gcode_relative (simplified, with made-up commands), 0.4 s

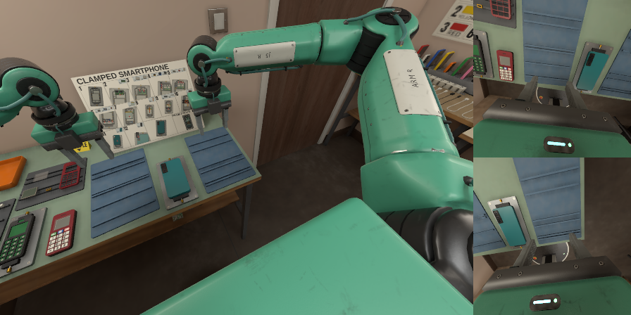R 562 -165 192, 0 0 -100, -1 -100 0, 70. L 574 169 193, 0 0 -100, 0 -100 0, 58. Base. Camera 126 -34 551, 60 -29 -75, -44 -90 0

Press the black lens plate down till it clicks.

M2
